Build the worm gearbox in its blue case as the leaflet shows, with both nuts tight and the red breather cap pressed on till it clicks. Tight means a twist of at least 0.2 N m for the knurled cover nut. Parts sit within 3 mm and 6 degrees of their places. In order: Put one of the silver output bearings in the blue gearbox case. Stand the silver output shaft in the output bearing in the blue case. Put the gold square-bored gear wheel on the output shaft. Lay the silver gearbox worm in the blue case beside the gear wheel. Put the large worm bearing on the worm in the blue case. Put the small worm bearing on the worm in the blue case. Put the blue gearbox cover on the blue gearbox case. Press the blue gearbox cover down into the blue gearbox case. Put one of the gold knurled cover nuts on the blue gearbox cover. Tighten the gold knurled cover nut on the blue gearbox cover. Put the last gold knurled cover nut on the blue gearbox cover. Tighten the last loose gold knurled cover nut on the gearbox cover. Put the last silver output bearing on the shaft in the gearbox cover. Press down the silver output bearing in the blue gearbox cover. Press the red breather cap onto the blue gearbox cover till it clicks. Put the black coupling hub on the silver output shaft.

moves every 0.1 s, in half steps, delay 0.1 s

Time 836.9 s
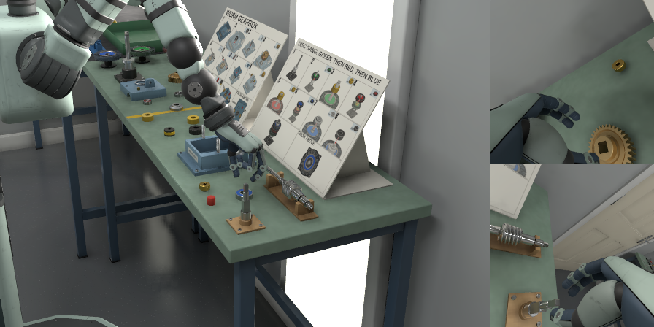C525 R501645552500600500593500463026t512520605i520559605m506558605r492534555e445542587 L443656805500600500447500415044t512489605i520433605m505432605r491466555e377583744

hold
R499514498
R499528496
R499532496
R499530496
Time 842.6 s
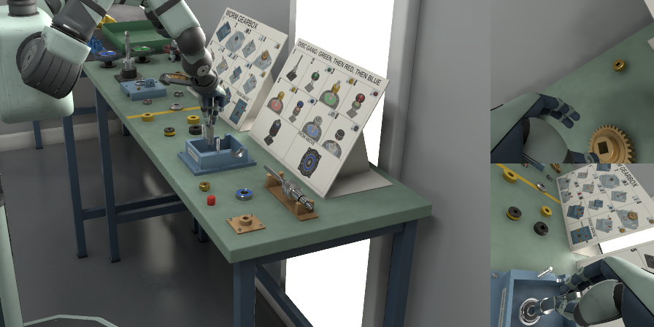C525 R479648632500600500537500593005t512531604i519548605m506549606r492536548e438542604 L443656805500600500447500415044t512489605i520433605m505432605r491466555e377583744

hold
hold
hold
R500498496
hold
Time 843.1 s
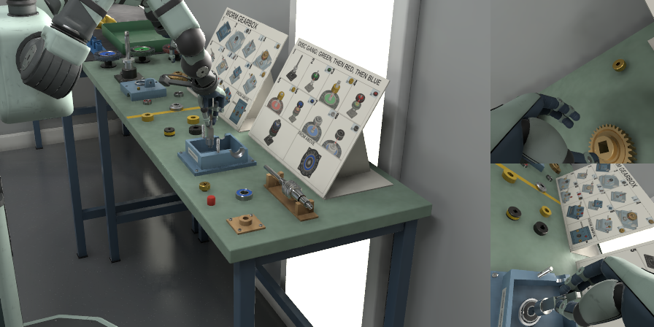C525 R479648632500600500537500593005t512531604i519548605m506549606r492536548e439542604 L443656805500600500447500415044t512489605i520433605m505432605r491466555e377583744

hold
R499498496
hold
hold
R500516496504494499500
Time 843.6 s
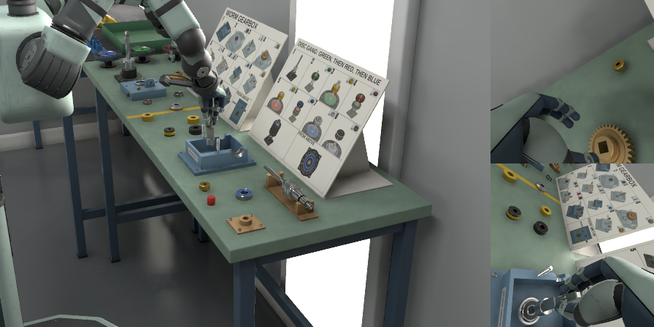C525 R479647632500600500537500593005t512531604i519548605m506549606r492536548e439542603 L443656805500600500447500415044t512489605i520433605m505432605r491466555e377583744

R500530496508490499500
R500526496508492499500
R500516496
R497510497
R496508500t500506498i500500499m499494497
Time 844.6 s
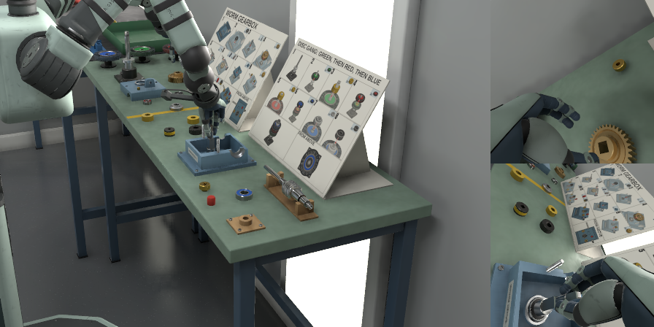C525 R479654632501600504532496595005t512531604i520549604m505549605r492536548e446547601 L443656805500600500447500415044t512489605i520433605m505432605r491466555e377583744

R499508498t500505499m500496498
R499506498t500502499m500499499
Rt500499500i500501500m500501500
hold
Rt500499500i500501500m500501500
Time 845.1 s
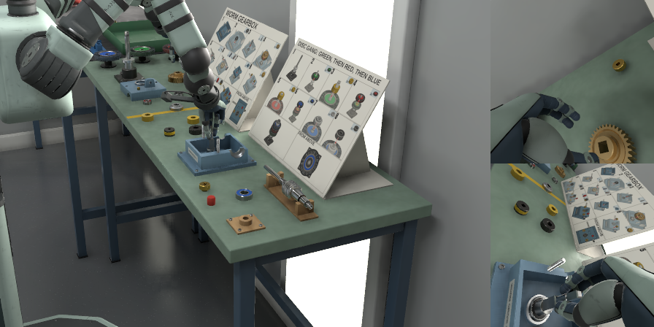C525 R479655632501600504532496595008t512529604i520550604m505550605r492536548e447548601 L443656805500600500447500415044t512489605i520433605m505432605r491466555e377583744

Rt500499500i500502500m500502500
Rt500497500i500503500m500504500
Rt500492500i500508501m500507500r500499502
Rt500492500i500509501m500507500r500499504
Ri500506501r500498505
Rt501497500r500499504
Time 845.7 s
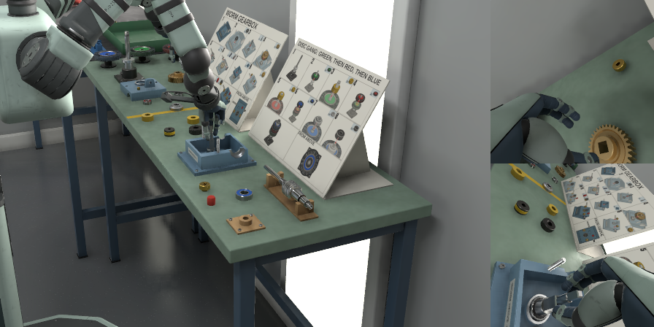C525 R479656632501600504532496595023t512522605i520558605m505557605r492535551e447548601 L443656805500600500447500415044t512489605i520433605m505432605r491466555e377583744

Ri500499500r500500503
Ri500499500r500500502
hold
hold
R499472496
R499446496500502500500
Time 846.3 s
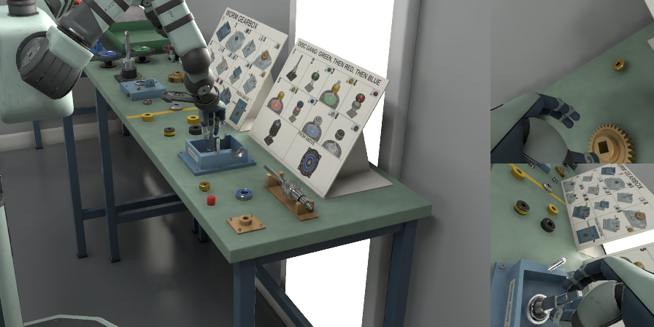C525 R479654632501600504532496595026t513520605i520558605m505559605r492534555e446547601 L443656805500600500447500415044t512489605i520433605m505432605r491466555e377583744

R496442495500510500500
R491454495498520501500
R491464493496528501500
R491470495496532501500
R491472495496532501500
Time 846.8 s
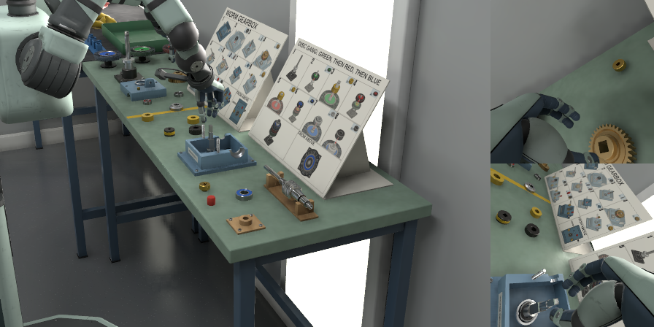C525 R478641631501600502550498587026t513520605i520558605m505559605r492534555e432538603 L443656805500600500447500415044t512489605i520433605m505432605r491466555e377583744

R491474493496530501500
R493478492498524501500e458484508
R493482494497518499500e469488497
R496490495498510501500
R499496496500504500500
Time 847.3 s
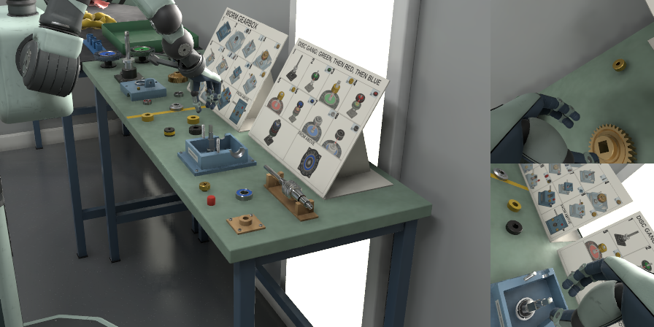C525 R476636630500600500566500575026t513520605i520558605m505559605r492534555e421534605 L443656805500600500447500415044t512489605i520433605m505432605r491466555e377583744

hold
hold
L496510495500508500500
L495524493500518500500
L494532491500524500500
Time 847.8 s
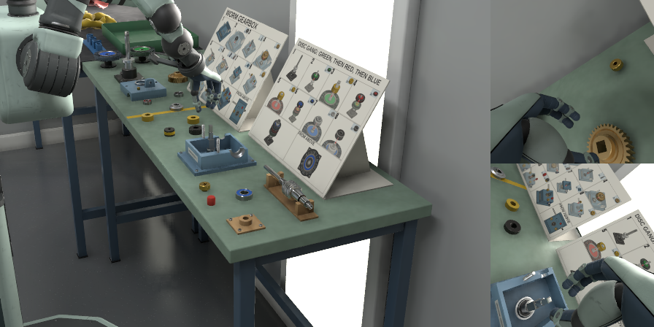C525 R476636630500600500566500575026t513520605i520558605m505559605r492534555e421534605 L443659804500600500442500419044t512489605i520433605m505432605r491466555e376584744

L494532491500522500500
L495528493502516499500
L496524495502510499500
L499524496
L499524496
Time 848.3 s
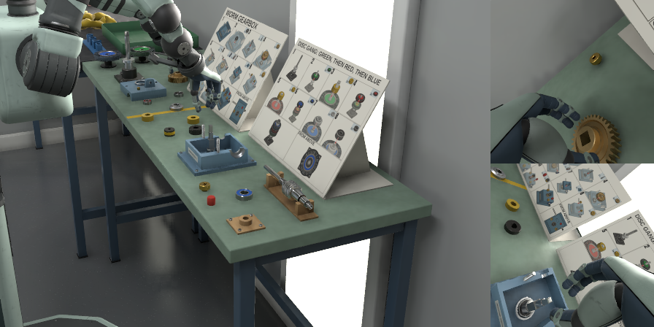C525 R476636630500600500566500575026t513520605i520558605m505559605r492534555e421534605 L442667803500600500432500427044t512489605i520433605m505432605r491466555e375588746

L499514496
hold
Lt501497500i500502500m500502500
Lt501494500i500505500m500505500
Lt501490500i500509500m500509500
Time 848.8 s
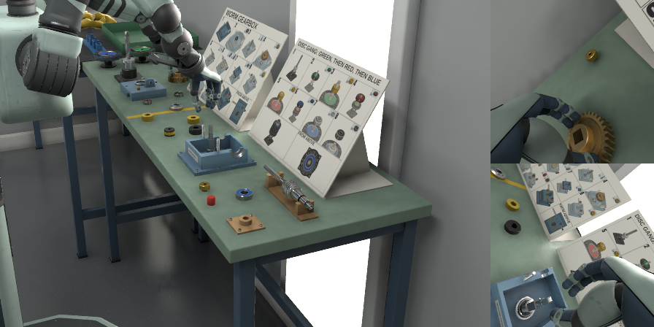C525 R476636630500600500566500575026t513520605i520558605m505559605r492534555e421534605 L442669803500600500432500427043t512489605i520434605m505434605r491466555e375589746

R499500498 Lt500487500i500511500m500511500
Li499512500m500511500
Lt500487499i500504500m500499500
Lt501489499i499499499m500498499
Lt501488497i499507498m500506498
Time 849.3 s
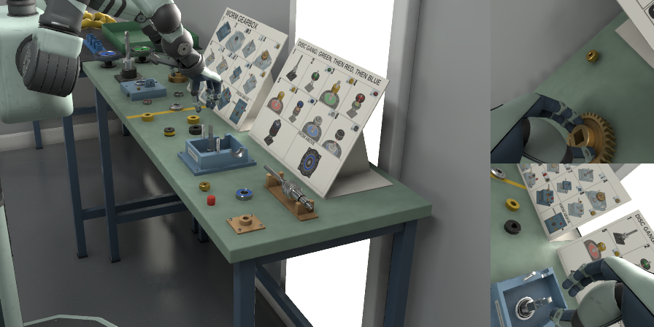C525 R476636630500600500566500575026t513520605i520558605m505559605r492534555e421534605 L442669803500600500432500427027t512481605i520442606m505440606r491466555e375589746

L497502499500500500500t502480494i498513497m500513496r500500498
Lt503474490i498519495m499518494
L499502498i498517495m499515494r500500498
Lt503472490i498515495r500500498
Lm500513495r500500498
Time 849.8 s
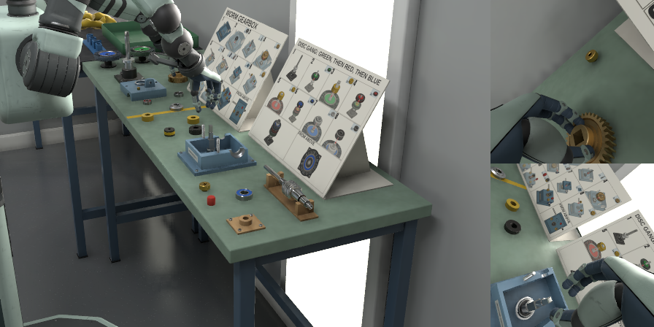C525 R476636630500600500566500575026t513520605i520558605m505559605r492534555e421534605 L442669803500600500432500427023t512480605i521445606m504443605r491466552e375589746

L497502497r500500498
R505500496500502500500t500498500i500502500m500502500 L497500497
R531506492500510500500t500495500i500505500m500505500e527504487 L497494497r500500498
R562510489500520500500t500491500i500509500m500508500e545510484 L497486497
R586514484500528500500t500489500i500510500m500510500e553522499 L499478496t503476492i497512496m501512496r500499498
R598516481500534500500t500488500i500511500m500511500 L501466497t504474491i497513496m501513495r500499498
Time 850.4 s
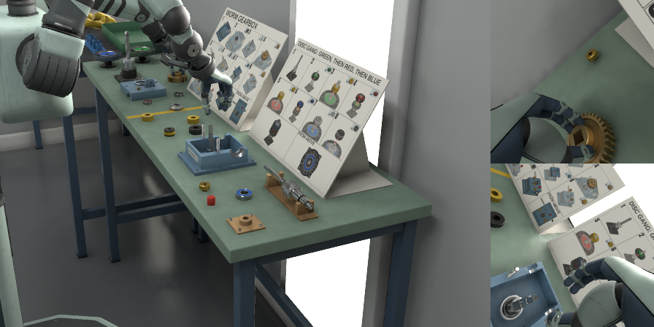C525 R488639628500600500576500565042t513512605i520567605m505567605r492534555e428536603 L442667803500600500432500427023t512480605i521445606m505443606r491466549e375588746

R600518480500536500500t500489500i500511500m500511500 L499448496t504473490i497514495m500514494
R597518479499534498500t500489500i500510500m500511500 L499428496r500499498
R583514482499528498500t500493500m500507500 L499424496
R563510486501522497500 L498432494
R535504491501512497500 L498458494
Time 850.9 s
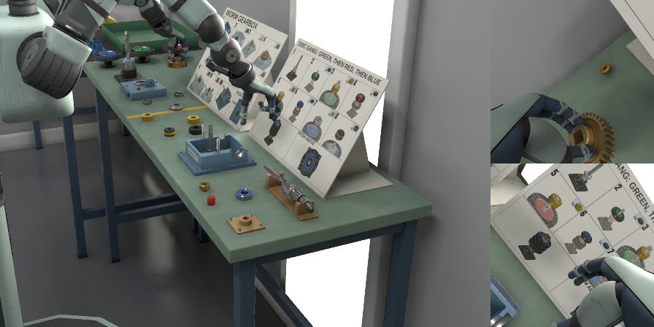C525 R512643624500600500591500542069t513498605i520580605m505580605r492534555e441545605 L442652803500600500432500427023t512479605i522445606m505443606r491464547e372580745

L499480496
hold
R497498497500500500500
hold
hold
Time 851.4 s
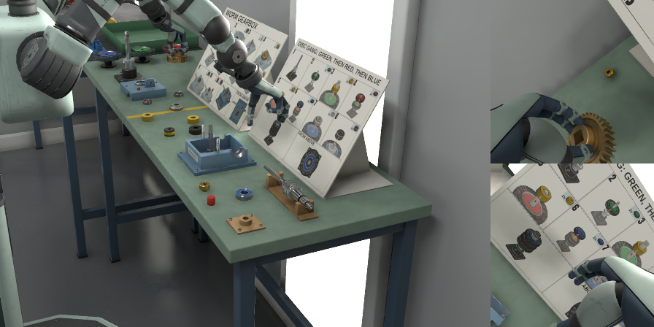C525 R513643624500600500592500540070t513498605i520580605m505580605r492534555e442546605 L442651804500600500432500427023t512479605i522445606m505443606r491464547e372580744

R499500496
hold
R497500497
L498494494
hold
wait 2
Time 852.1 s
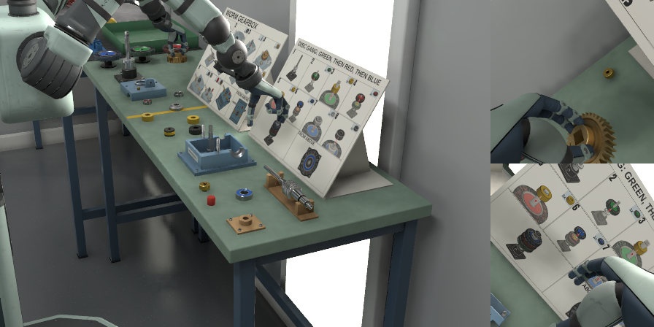C525 R513643624500600500592500540070t513498605i520580605m505580605r492534555e442546605 L442651803500600500432500427023t512479605i522445606m505443606r491464547e372580744

B499497500
B497489500
B494477500
B492466500
B489455500
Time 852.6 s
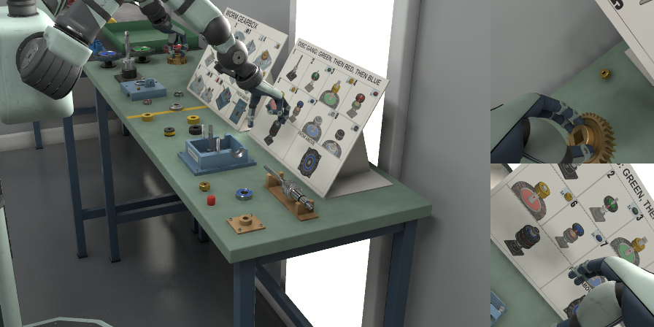C525 R514643619500600499592500540070t513498605i520580605m505580605r492534555e444546596 L443652798500600499432499427023t512479605i522445606m505443606r491464547e373579735

L499488487 B487447500
B485442500
B484439500
Li496515494 B484438500
B485439500
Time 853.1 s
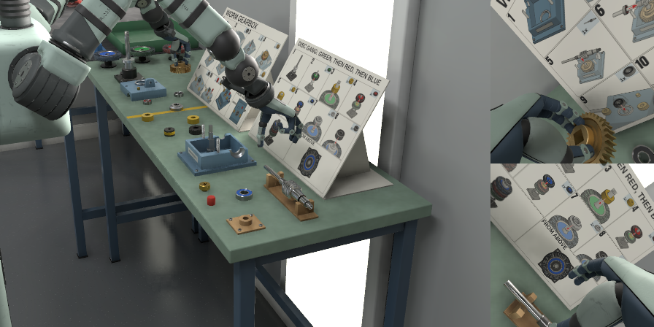C525 R520643587500600500592500540070t513498605i520580605m505580605r492534555e449546564 L448651765500600500432500427023t512479605i522445606m505443606r491464547e379579703

B486443500
B488450500
B490459499
B492469499
B495480500
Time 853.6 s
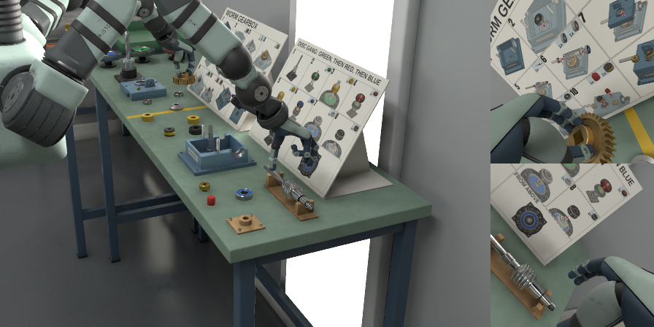C525 R525643558500600500592500540070t513498605i520580605m505580605r492534555e453546539 L454650737500600500432500427023t512480605i520445605m504443606r491464547e384580678

B498491501
hold
hold
hold
hold
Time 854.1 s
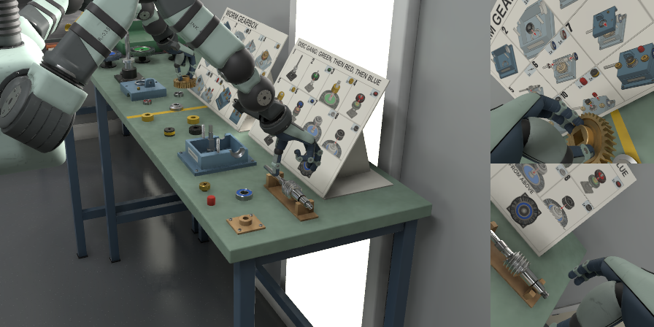C525 R525643556500600500592500540070t513498605i520580605m505580605r492534555e454546537 L454651735500600500432500427023t512480605i520445605m504443606r491464547e384580676

R498498490
hold
hold
hold
R515520505 L505490468500502500500
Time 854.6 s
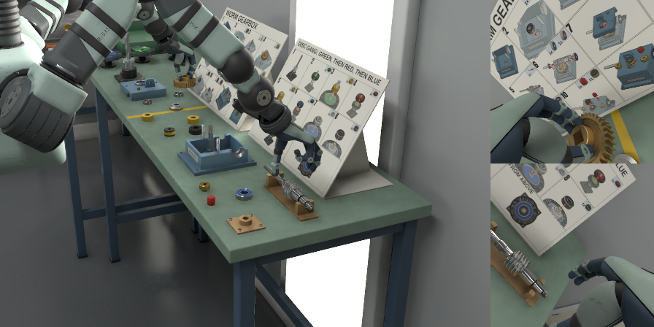C525 R525643555500600500592500540070t513498605i520580605m505580605r492534555e454546537 L454651734500600500432500427023t512480605i520445605m504443606r491464547e384580676

R534542510 L511482435500504500500
R540550510500502500500 L521478410500506500500
R533544508 L523478399500506500500
R519524505 L521478395500506500500
R504506500 L519476396500506500500t502473490i498515495
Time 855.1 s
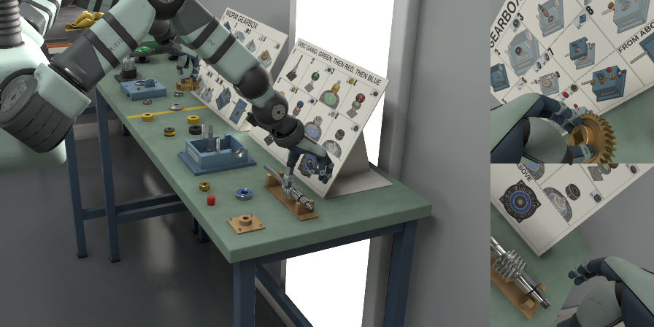C525 R534654558499600499592501540070t513498605i520580605m505580605r492534555e463555539 L459648715500600500429500430023t512480605i520445605m504443606r491464547e379573674

L519476396500506500500
L521478395500506500500e521480488
L524478396498506501500e529482486
L526478395498506501500
L524478396500506500500
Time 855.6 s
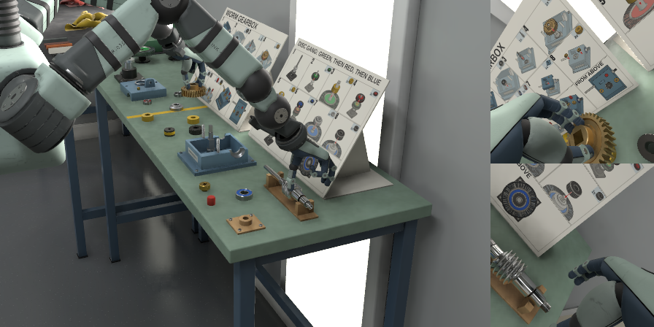C525 R534654559500600500592500540070t513498605i520580605m505580605r492534555e463555539 L465643688500600500425500434023t511480605i521445605m505443606r491464547e384567671

L521478395500508500500
L521480395500508500500
L521482395500506500500
L521486395501506502500
L522492397501506502500
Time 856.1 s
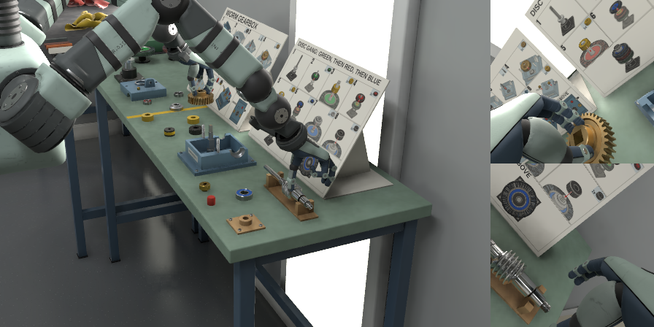C525 R534654559500600500592500540070t513498605i520580605m505580605r492534555e463555539 L472639660500600500421500439023t511480605i521446605m505443606r491464547e396558661

L524496396500506500500e559490453
L521498400498506501500e556494452
L516496414498506501500
L512494433
L505496464500502500500
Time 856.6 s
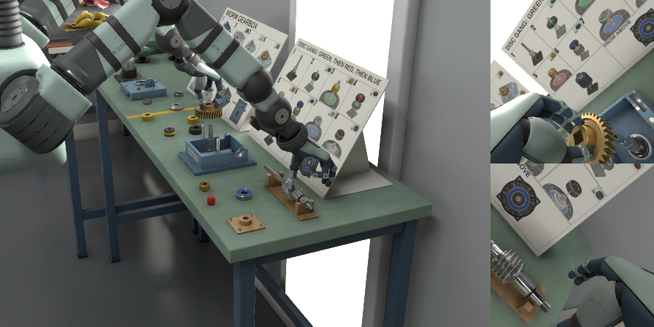C525 R534654559500600500592500540070t513498605i520580605m505580605r492534555e463556539 L478639635500600500418500443023t511480605i521446605m505443606r491464547e409555649

L499496487
hold
hold
hold
hold
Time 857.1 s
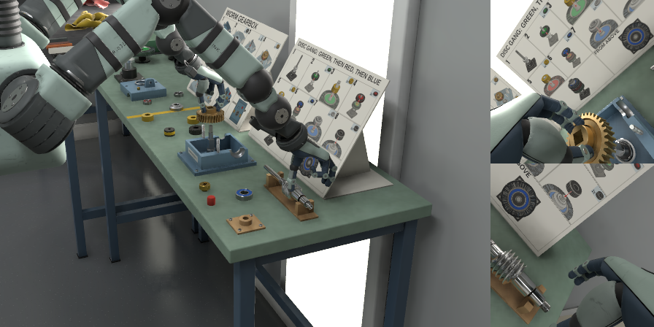C525 R534654559500600500592500540070t513498605i520580605m505580605r492534555e463556539 L479639632500600500417499444023t511480605i521446605m505443606r491464547e410555648

L498496501t504473490i496515495
R497496499
hold
hold
hold
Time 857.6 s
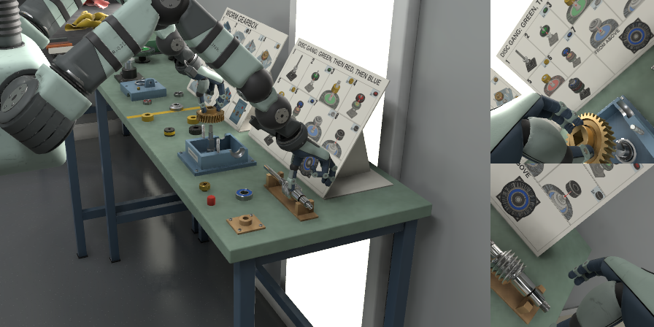C525 R534654559500600500592500540070t513498605i520580605m505580605r492534555e463555539 L479639632500600500417499444023t512480605i519445606m504443606r491464547e410555648

L497510499501502497500
L499524496503502497500
L497528497503502497500
L497522499
L497518499
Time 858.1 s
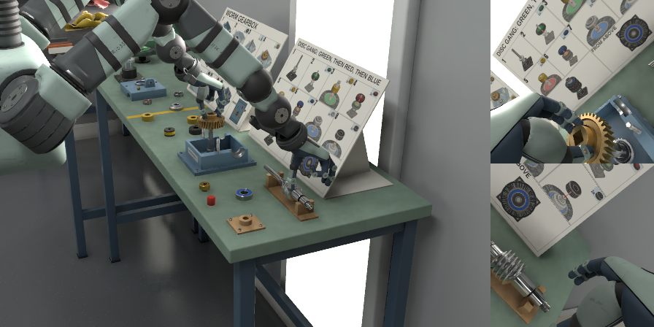C525 R534654559500600500592500540070t513498605i520580605m505580605r492534555e463555539 L479645632501600501417502445023t512480605i519445606m504443606r491464547e412558648

L497516499
L497518499
L497518497
L499516498
L497514499
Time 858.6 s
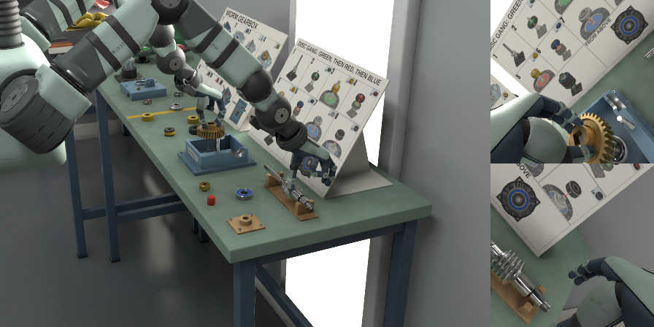C525 R534654559500600500592500540070t513498605i520580605m505580605r492534555e463555539 L479650632502600501417502445023t512480605i519445606m504443606r491464547e415561648

L497510499
L497506499
L497506499
L497508499
L500504500
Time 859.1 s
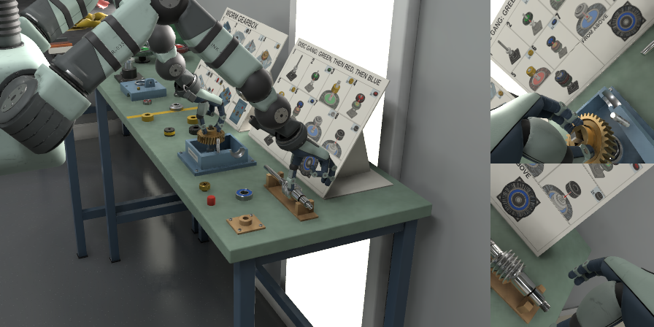C525 R534653558500600500592500540070t513498605i520580605m505580605r492534555e463555539 L479654632501600501417502445023t512480605i519445606m504443605r491464547e417563648

hold
hold
hold
Lt502473490
hold
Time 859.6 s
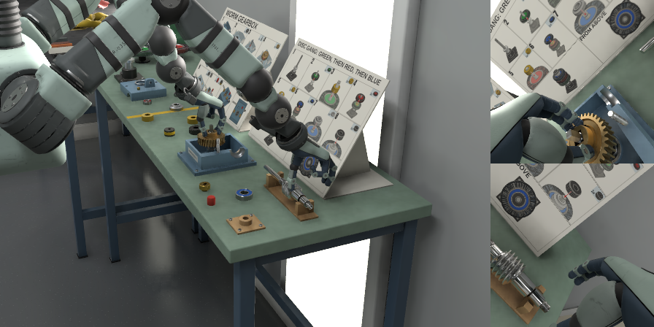C525 R534653559500600500592500540070t513498605i520580605m505580605r492534555e463555539 L479654632502600501417502445023t512480605i519445606m504443605r491464547e417563648

L497498499
L497504499
L497510499
L497512499
L497512499
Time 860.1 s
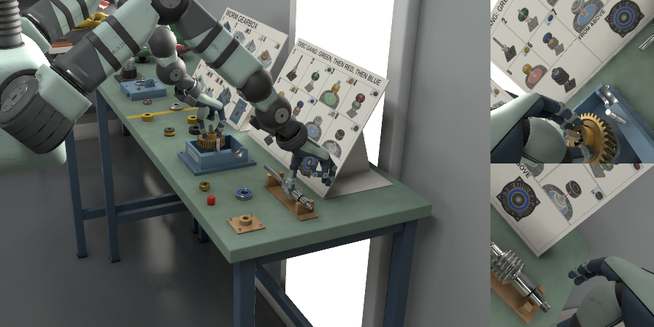C525 R534654559500600500592500540070t513498605i520580605m505580605r492534555e463555539 L479657632502600501417502445023t511480605i519445606m504443605r491464547e418565648

L497512499
L497510499t502479493i499511496m501510496e507516506
L497504499500500500500t500493499i500504499m500504499
Lt501500500i500499500m500499500
Lt500501500
